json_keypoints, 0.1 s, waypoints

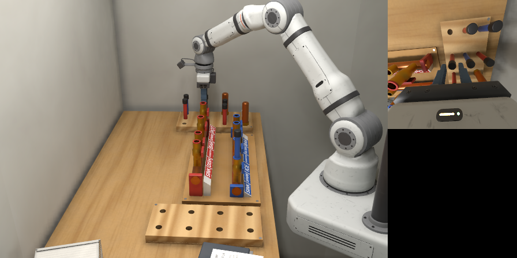R 671 -111 123, 0 0 -100, 54 -84 0, 30. Base. Camera -246 1136 749, 55 -71 -43, -80 -61 -2
{"arm": {"points": [670.2, -111.3, 243.0, 657.3, -89.9, 123.0, 684.0, -132.0, 123.0]}, "base": [0.0, 0.0, 0.000]}

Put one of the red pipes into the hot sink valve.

{"arm": {"points": [669.7, -110.3, 224.5, 656.7, -89.2, 104.5, 683.7, -131.0, 104.5]}, "base": [-1.2, 0.0, 0.000]}
